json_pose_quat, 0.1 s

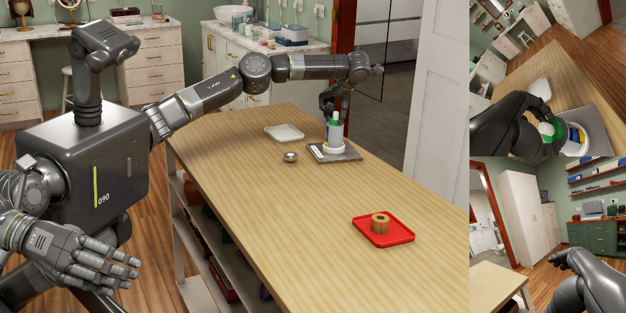R 391 -303 227, 50 65 -58, 87 -42 28, 96, tips 15 -12 123, 21 106 124, 4 106 125, -13 107 122, -28 104 102. L 404 717 127, 0 0 -100, 84 -54 0, 32, tips 15 -23 125, 24 -70 125, 6 -69 126, -10 -40 66, -21 -39 59. Base. Camera 888 -785 699, -46 79 -41, 87 49 -2
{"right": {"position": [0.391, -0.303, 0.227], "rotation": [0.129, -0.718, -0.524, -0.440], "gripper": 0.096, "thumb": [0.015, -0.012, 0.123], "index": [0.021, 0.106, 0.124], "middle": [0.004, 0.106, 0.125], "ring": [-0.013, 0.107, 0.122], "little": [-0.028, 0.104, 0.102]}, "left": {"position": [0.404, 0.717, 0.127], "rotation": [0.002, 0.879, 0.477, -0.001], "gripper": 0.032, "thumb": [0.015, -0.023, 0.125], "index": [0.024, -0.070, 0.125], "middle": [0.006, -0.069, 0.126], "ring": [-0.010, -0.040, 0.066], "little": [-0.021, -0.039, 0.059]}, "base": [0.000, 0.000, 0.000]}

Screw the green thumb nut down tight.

{"left": {"gripper": 0.016, "thumb": [0.016, -0.034, 0.123], "index": [0.023, -0.062, 0.124], "middle": [0.006, -0.065, 0.124], "ring": [-0.010, -0.040, 0.064], "little": [-0.021, -0.039, 0.057]}}
